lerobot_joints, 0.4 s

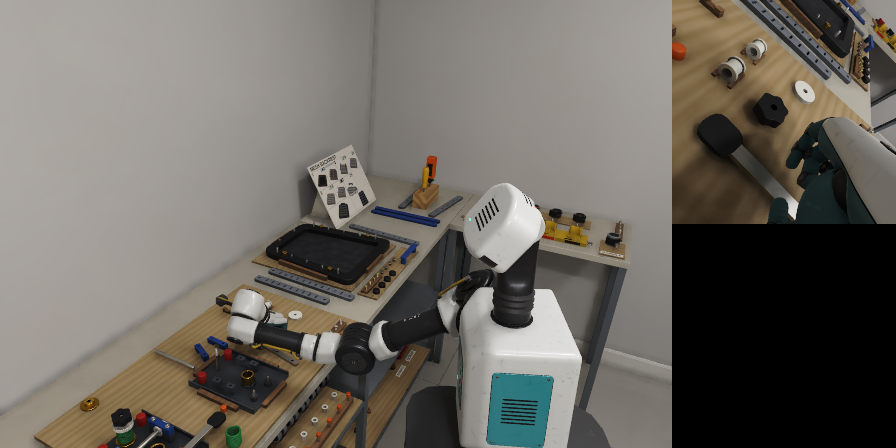R joints 52 8 48 -32 -102 96, 572 -412 830, 0 0 -100, -30 -95 0, 18, tips 17 24 106, 17 70 108, 6 43 74, -10 40 66, -21 40 59. Torso joints 300. Base. Camera 216 768 1773, 13 -90 -42, -99 -15 2
{"j1.pos": 51.9, "j2.pos": 7.8, "j3.pos": 47.6, "j4.pos": -31.7, "j5.pos": -102.0, "j6.pos": 96.5, "grip.pos": 19, "thumb_x.pos": 16.6, "thumb_y.pos": 23.7, "thumb_z.pos": 106.1, "index_x.pos": 16.8, "index_y.pos": 70.4, "index_z.pos": 107.9, "middle_x.pos": 6.0, "middle_y.pos": 43.4, "middle_z.pos": 73.9, "ring_x.pos": -10.2, "ring_y.pos": 40.4, "ring_z.pos": 65.8, "little_x.pos": -21.3, "little_y.pos": 39.6, "little_z.pos": 59.0, "t1.pos": 300.1, "forward.pos": 0.0, "left.pos": 0.0, "turn_left.pos": 0.0}

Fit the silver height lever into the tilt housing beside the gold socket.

{"j1.pos": 36.3, "j2.pos": 11.9, "j3.pos": 75.6, "j4.pos": -21.2, "j5.pos": -88.5, "j6.pos": 55.9, "grip.pos": 19, "thumb_x.pos": 16.6, "thumb_y.pos": 23.7, "thumb_z.pos": 106.0, "index_x.pos": 16.4, "index_y.pos": 70.3, "index_z.pos": 107.9, "middle_x.pos": 5.7, "middle_y.pos": 43.9, "middle_z.pos": 73.7, "ring_x.pos": -10.2, "ring_y.pos": 40.1, "ring_z.pos": 65.7, "little_x.pos": -21.4, "little_y.pos": 38.6, "little_z.pos": 59.9, "t1.pos": 300.1, "forward.pos": 0.1, "left.pos": -0.1, "turn_left.pos": 0.0}
